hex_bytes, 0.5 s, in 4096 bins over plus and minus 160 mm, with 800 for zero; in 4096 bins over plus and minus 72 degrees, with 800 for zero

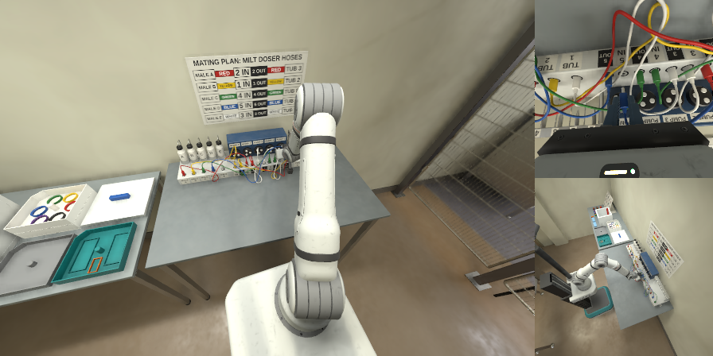R 83 630 772, -16 64 76, -98 0 -20, 14. Base. Head -17 47. Camera 747, 0 73 68, 100 0 0

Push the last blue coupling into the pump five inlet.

8788008D37F97FA7FDFFF800800800800800
